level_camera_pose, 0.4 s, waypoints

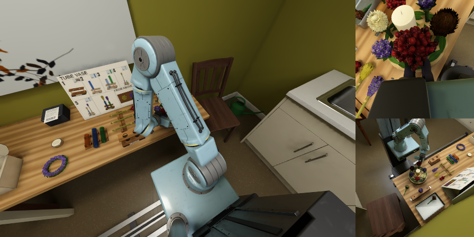R -86 585 447, 39 53 75, 89 0 -46, 10. Base. Camera 696, 0 81 59, 100 0 0
R479646362539553575589500454010 B500500500

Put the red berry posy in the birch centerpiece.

R479648362539553575589500454000 B500501500
